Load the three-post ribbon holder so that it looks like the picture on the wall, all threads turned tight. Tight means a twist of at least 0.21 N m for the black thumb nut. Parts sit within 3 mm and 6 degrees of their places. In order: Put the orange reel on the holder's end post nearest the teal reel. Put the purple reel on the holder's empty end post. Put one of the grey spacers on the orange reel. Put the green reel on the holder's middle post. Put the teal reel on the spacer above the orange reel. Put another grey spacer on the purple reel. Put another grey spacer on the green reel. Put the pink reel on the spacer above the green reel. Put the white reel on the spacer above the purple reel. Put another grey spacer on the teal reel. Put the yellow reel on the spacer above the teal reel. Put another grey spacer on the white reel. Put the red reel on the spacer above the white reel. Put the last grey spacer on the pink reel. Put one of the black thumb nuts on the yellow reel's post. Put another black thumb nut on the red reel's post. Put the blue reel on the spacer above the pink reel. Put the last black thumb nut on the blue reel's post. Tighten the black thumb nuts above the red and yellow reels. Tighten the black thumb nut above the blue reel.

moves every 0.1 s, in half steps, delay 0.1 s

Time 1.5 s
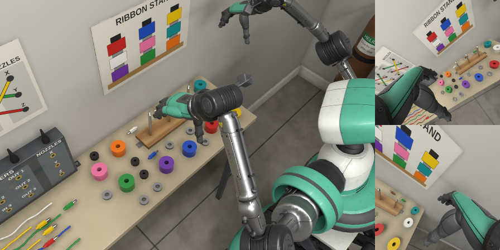C553 R553677489499600500430500572096t515488623i521606624m504606625r487607622l472604602e639679477 L509666377500600499570499428096t515512623i521394624m504394625r487393622l472396602e555675306

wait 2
R500502500
Re504496503 L500502500e499496494
Re506492504 Le499492489
Re509488504 Le498488487
Re510490506 Le498490487
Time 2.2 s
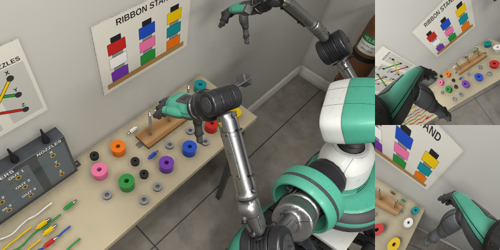C553 R553677489499600500430500572096t515488623i521606624m504606625r487607622l472604602e639678478 L509666377501600499570499428096t515512623i521394624m504394625r487393622l472396602e555674305

R500502500e510486506 Le497488486
Re512484505 Le499486485
Re513482504 Le498484483
R500504500e513482504 L500502500e498482483
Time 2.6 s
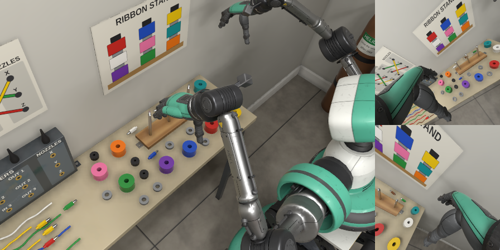C553 R553677489499600500430500572096t515488623i521606624m504606625r487607622l472604602e642675479 L509666377501600499570499428096t515512623i521394624m504394625r487393622l472396602e555671301

Re516478505 Le497480481
Re516478505 Le497482481
Re515476504 Le498482483
R502502499e513478503 Le497484486
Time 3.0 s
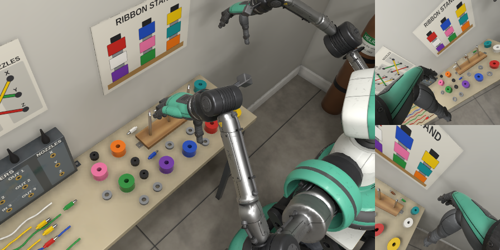C553 R553677489499600500430499572096t515488623i521606624m504606625r487607622l472604602e644671480 L509666377501600499570499428096t515512623i521394624m504394625r487393622l472396602e555667298

Re513478503 Le497484486
Re514476502 Le496484487
Re513474500 Le496484487
Re513474500 L500500500e495486489
